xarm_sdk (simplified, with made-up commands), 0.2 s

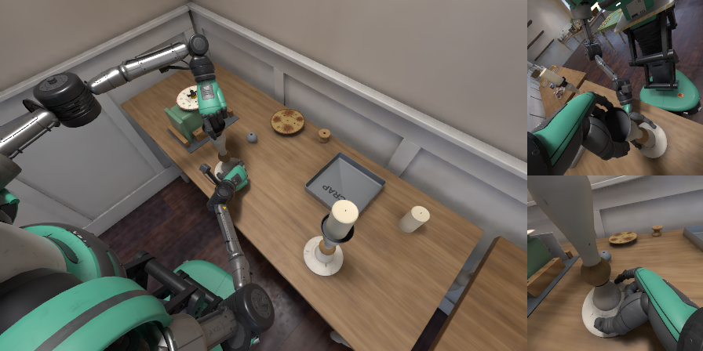R 518 51 26, 31 66 -68, 92 -40 2, 52, tips 26 4 125, 21 97 125, 6 45 64, -10 43 57, -22 42 51. L 526 65 254, 0 2 -100, 74 67 1, 41, tips 17 -10 124, 17 -86 125, 7 -45 63, -10 -43 55, -22 -42 51. Base. Camera 174 -375 794, 42 33 -84, 51 -86 -8
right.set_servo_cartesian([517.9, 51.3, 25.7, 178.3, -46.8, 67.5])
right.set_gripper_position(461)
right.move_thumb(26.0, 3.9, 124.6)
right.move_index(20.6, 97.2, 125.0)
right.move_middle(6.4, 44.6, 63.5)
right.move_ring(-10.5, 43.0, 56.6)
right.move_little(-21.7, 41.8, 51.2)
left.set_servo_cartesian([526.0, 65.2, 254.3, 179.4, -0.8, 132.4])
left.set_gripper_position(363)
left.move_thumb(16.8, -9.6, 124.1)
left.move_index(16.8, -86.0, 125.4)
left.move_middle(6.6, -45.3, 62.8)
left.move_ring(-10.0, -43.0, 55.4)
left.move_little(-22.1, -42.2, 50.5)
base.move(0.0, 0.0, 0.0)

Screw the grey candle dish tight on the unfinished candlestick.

right.set_servo_cartesian([515.6, 49.6, 9.4, 180.2, -45.3, 66.1])
right.set_gripper_position(330)
right.move_thumb(16.0, 12.8, 124.8)
right.move_index(15.6, 82.3, 126.0)
right.move_middle(6.4, 45.5, 62.6)
right.move_ring(-10.7, 43.2, 56.4)
right.move_little(-21.1, 41.5, 51.5)
left.set_servo_cartesian([529.1, 62.7, 254.0, 179.5, -0.7, 145.3])
left.set_gripper_position(372)
left.move_thumb(16.7, -8.7, 124.1)
left.move_index(16.4, -86.5, 125.4)
left.move_middle(6.6, -44.9, 63.2)
left.move_ring(-10.2, -43.3, 55.4)
left.move_little(-21.7, -42.2, 50.4)
base.move(0.0, 0.2, 0.0)
